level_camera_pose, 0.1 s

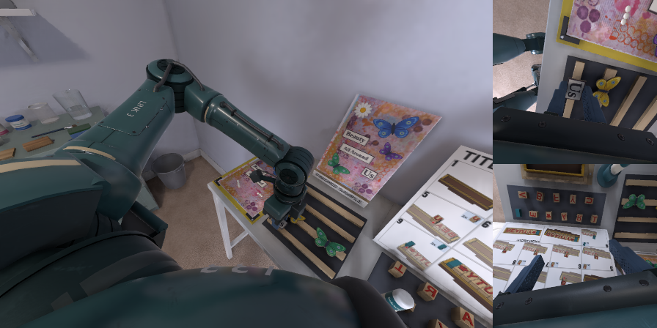R 437 212 80, 0 100 0, -85 0 53, 110. L 94 429 230, 0 100 0, 73 0 69, 27. Base. Camera 481, 0 68 73, 100 0 0
R609553270500600500415500553110 L524607308500600500573500569027 B500500500

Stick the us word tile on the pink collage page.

L524606308500600500573500569021
